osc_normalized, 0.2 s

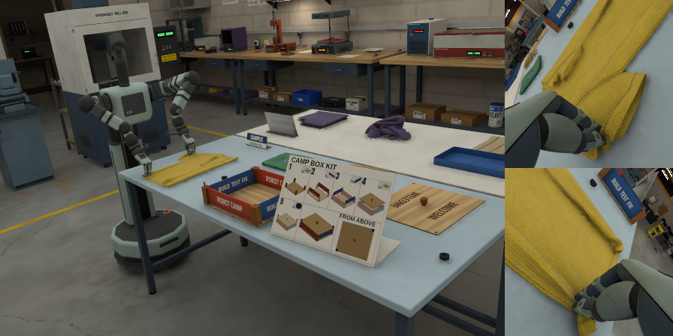R 567 -194 814, 0 0 -100, 100 5 0, 0, tips 12 33 105, 17 41 105, 5 41 105, -11 39 103. L 464 134 815, -1 0 -100, -100 -4 1, 0, tips 12 -31 106, 17 -42 105, 4 -40 106, -11 -38 102. Base. Camera 2689 -1188 1613, -73 59 -34, 65 75 -10

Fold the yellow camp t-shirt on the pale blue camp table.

[0.004, -0.003, 0.025, 0.000, 0.000, 0.000, 1.00, 0.000, 0.000, 0.000, 0.000, 0.000, 0.000, 0.000, 0.000, 0.000, 0.000, 0.000, 0.000, 0.024, -0.001, 0.063, 0.001, -0.001, 0.013, 1.00, 0.000, 0.000, 0.000, 0.000, 0.000, 0.000, 0.000, 0.000, 0.000, 0.000, 0.000, 0.000, 0.000, 0.000, 0.000]
